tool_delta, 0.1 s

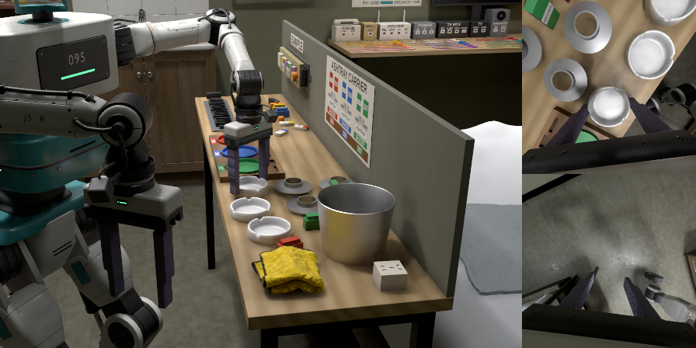R -176 478 753, 0 100 0, -93 0 37, 70. L -31 581 1418, 0 100 0, -67 0 -75, 95. Base. Camera 606, 0 36 93, 100 0 0

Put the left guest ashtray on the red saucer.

R500500500500500500500 L500500497500500500490 B500500500
